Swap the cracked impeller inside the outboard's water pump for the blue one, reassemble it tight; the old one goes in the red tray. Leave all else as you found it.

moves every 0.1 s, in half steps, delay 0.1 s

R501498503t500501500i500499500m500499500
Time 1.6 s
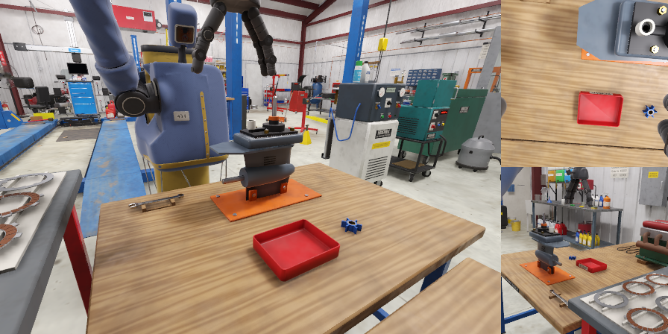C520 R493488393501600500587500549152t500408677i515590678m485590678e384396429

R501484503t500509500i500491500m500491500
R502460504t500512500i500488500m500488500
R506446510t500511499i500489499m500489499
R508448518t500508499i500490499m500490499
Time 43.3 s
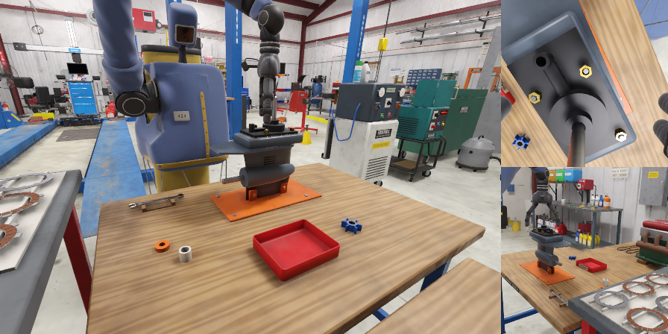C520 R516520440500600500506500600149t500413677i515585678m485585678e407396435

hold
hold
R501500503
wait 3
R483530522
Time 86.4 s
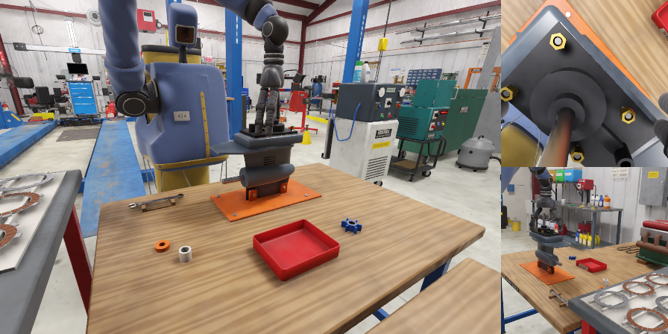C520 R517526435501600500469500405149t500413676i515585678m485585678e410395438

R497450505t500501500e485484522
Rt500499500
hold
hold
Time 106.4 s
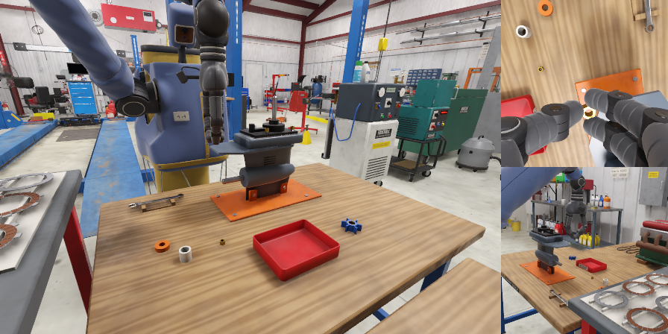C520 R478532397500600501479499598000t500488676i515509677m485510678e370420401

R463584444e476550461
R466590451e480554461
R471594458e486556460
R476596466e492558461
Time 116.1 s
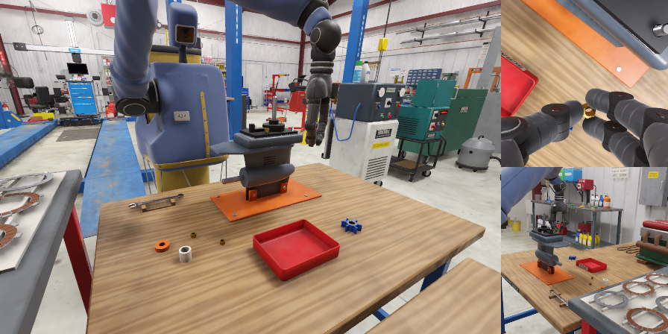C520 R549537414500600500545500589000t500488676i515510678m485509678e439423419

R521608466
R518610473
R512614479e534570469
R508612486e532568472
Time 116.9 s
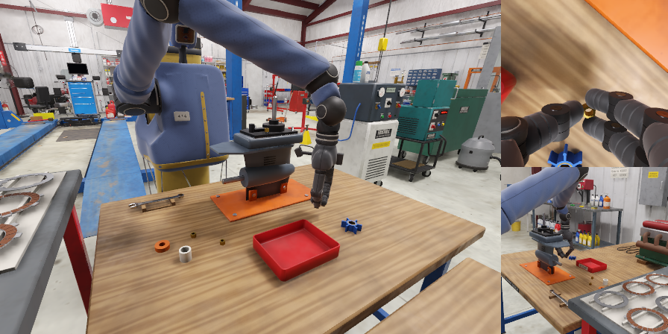C520 R555582405500600500545500589000t500488676i515510677m485509678e452449407

R501534503
R501520503500500500500i500499500
hold
R499500502
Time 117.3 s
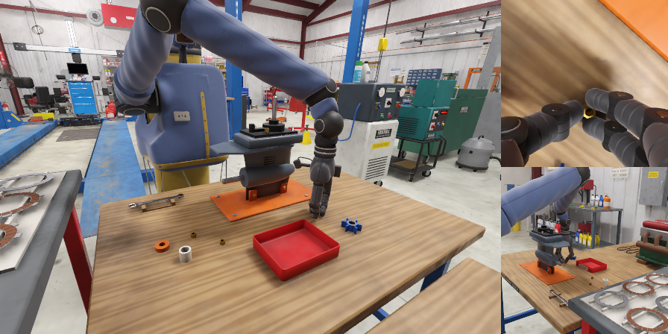C520 R555589405500600500545500589000t500488676i515510678m485509678e454456404

Ri500498499
Ri500497499
R501498503
hold
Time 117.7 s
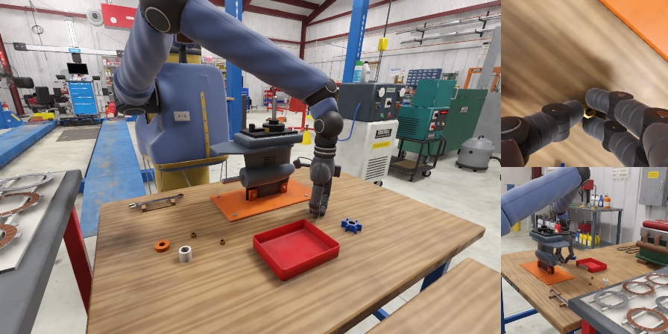C520 R555589405500600500545500589000t500488676i515510678m485509678e454456404

hold
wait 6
Rt500501500i500499500m500499500
Rt500499500i500501500m500501500
Rt500498500i500502500m500502500
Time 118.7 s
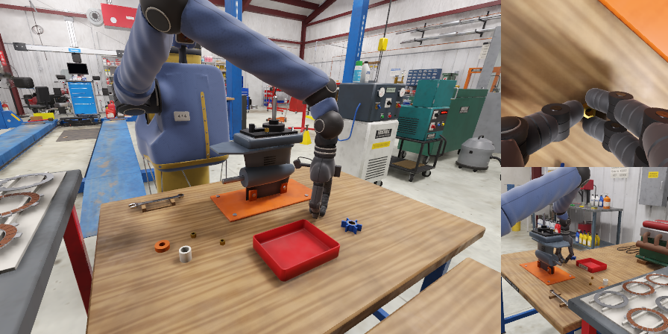C520 R555589405500600500545500589000t500488676i515510678m485509678e454456404

Rt500497500i500503500m500503500
Rt500496500i500504500m500504500
Rt500494500i500505500m500507500
Rt500494500
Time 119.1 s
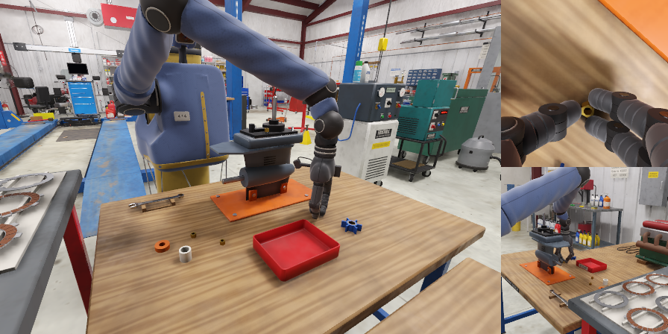C520 R555589405500600500545500589008t500484676i515515678m485513678e454456404

Rt500495500
R499490502
R499476502t500498501
R501452503500502500500t500501500i500499500m500499500
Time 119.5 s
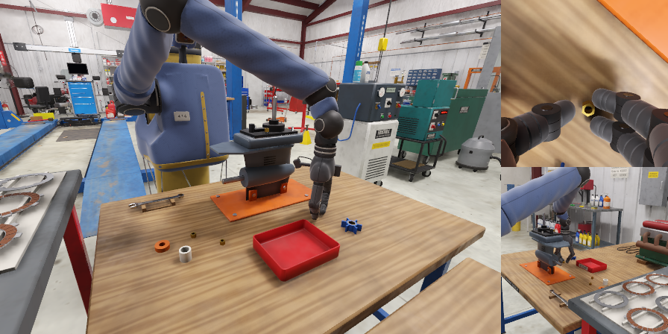C520 R555587405500600500545500589016t500479676i515517678m485517678e453454404

R501426503500504500500t500504499i500497499m500497499
R498404503500516500500t500501500i500499500m500499500e484454516
R495392504499534502500t500503499i500498499m500498499
R489390507499550502500t500500501i500502501m500502501
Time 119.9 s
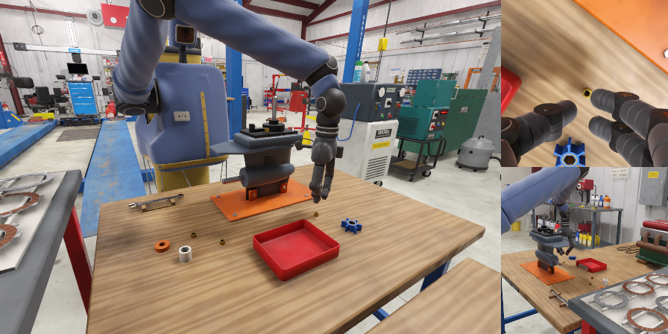C520 R554572405500600500552500585012t500481676i515515678m485516677e450448406

R485392510500560500500
R477396512500564500500e467466502
R471404515499568502500i500501500e468466505
R465410521499568502500e467454514
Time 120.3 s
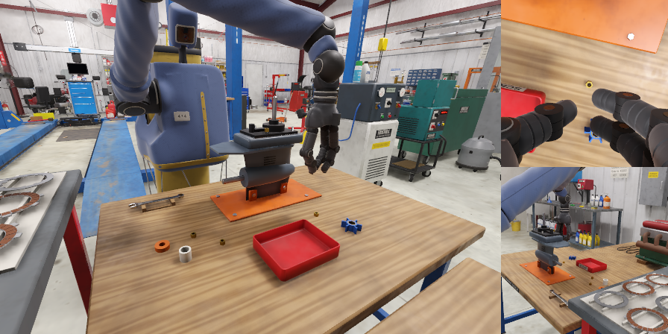C520 R550550407501600500583500555013t500481677i515517678m485517678e442439407

R461418524501568503500e463450516
R456420525502568501500e458442522
R450428527502568501500e452448519
R442430529499568502500e444444521
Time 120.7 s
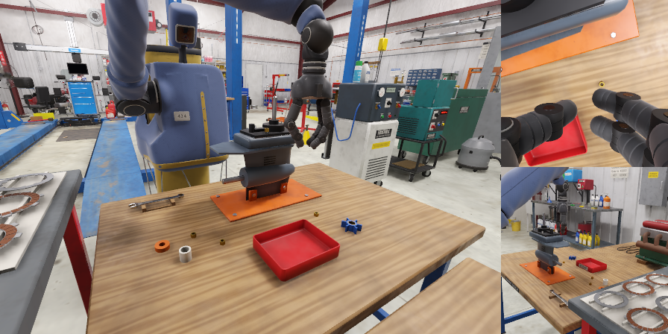C520 R540532412501600500600499503014t500481677i515517678m485517678e430425411

R435434534499570502500e438452516
R427440539499566502500e431466500
R421452542502560501500e426466502
R425470538502548501500e431466504
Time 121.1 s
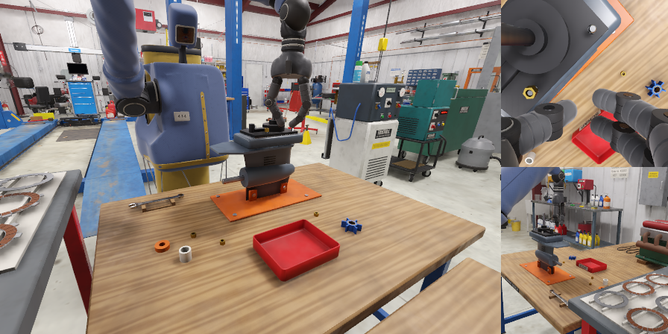C520 R525520420501600499590499457014t500481677i515517678m485517678e415415413

R435488534502536501500e445484496
R457506524501522503500
R480520511501512503500
R495518504
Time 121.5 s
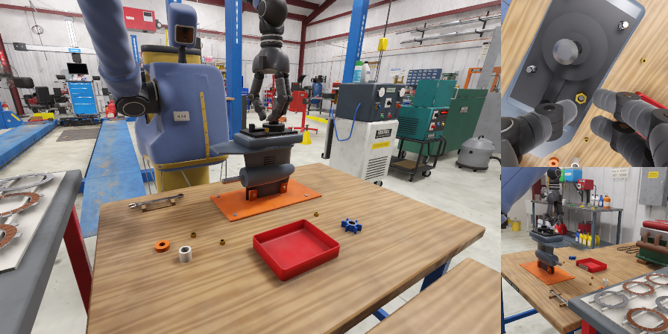C520 R515520424500600499581499441014t500481677i515517678m485517678e406414412

R500510504502502501500
hold
hold
R501500503
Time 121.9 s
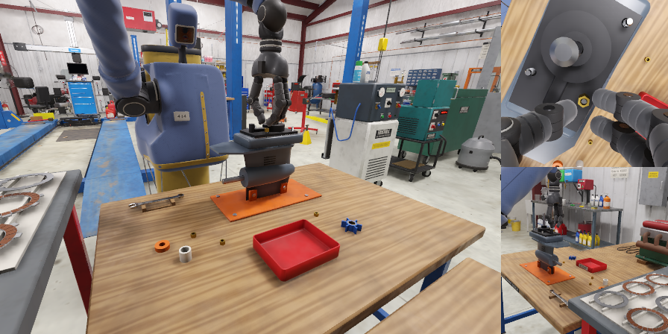C520 R515521424500600500580500440014t500481677i515517678m485517678e406415411

R500514504
R498528508500502500500
R499530506
R500520504
